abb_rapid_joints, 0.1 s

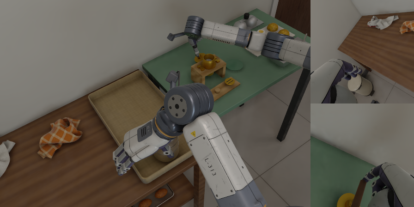R joints 16 62 5 68 18 -92 59, 397 -769 106, -21 -2 -98, 2 -100 1, 51, tips 15 2 124, 15 92 125, 6 45 63, -10 43 56, -22 42 51. L joints 91 1 -61 71 46 -100 57, 639 -58 370, 0 0 -100, -100 0 0, 96, tips 15 12 123, 21 -106 124, 4 -106 125, -13 -107 122, -28 -104 102. Torso joints 723. Base. Camera 582 300 965, 3 -66 -75, -99 8 -10
T_ROB_R: MoveAbsJ [16.3,62.4,4.8,67.9,17.6,-92.3,58.8], vmax, fine, tool0;
T_ROB_R: g_MoveTo 51.1;
T_ROB_R: Set_thumb [15.0,2.2,124.3];
T_ROB_R: Set_index [15.3,91.5,125.5];
T_ROB_R: Set_middle [6.3,45.1,62.9];
T_ROB_R: Set_ring [-10.1,43.3,55.7];
T_ROB_R: Set_little [-22.1,42.2,50.6];
T_ROB_L: MoveAbsJ [91.0,1.2,-61.0,71.3,46.5,-100.0,56.6], vmax, fine, tool0;
T_ROB_L: g_MoveTo 96.0;
T_ROB_L: Set_thumb [15.0,12.0,123.1];
T_ROB_L: Set_index [21.1,-105.6,124.2];
T_ROB_L: Set_middle [4.0,-106.2,125.3];
T_ROB_L: Set_ring [-12.6,-106.9,121.5];
T_ROB_L: Set_little [-28.2,-104.4,102.2];
Set_torso [723.0];
Set_base [0.0,0.0,0.0];

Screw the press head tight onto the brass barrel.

T_ROB_R: MoveAbsJ [16.2,62.8,5.2,68.2,18.0,-92.9,58.2], vmax, fine, tool0;
T_ROB_R: g_MoveTo 36.1;
T_ROB_R: Set_thumb [15.0,20.9,123.8];
T_ROB_R: Set_index [16.0,74.7,125.9];
T_ROB_R: Set_middle [6.3,44.3,62.7];
T_ROB_R: Set_ring [-10.2,43.5,55.6];
T_ROB_R: Set_little [-21.7,42.2,50.5];
T_ROB_L: MoveAbsJ [91.0,1.2,-61.0,71.4,46.5,-100.1,56.6], vmax, fine, tool0;
Set_base [0.2,0.1,0.0];
